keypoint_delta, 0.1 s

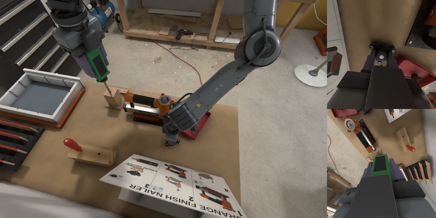R -199 306 338, 0 100 0, -54 0 -84, 46. L 32 708 270, 0 100 0, 26 0 97, 36. Base. Camera 1544, -1 85 53, 100 2 0

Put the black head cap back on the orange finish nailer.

R500499500494500492505500508 L499500499491500466509500535 B500500500
